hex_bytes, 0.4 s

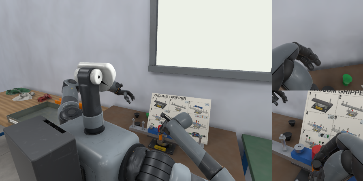R 143 509 758, -50 84 21, 36 -2 93, 11, tips 17 32 124, 25 59 125, 6 60 124, -14 43 57. L -49 482 1191, 57 79 -21, -36 1 -93, 64, tips 17 -7 123, 27 -87 125, 6 -87 124, -13 -40 66. Base. Camera 648, 0 31 95, 100 1 0

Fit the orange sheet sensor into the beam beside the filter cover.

7CC7F7850800800800FF9800800800800800800800800800800800800800800800800800800575800800800800800800800800800800800800800800800
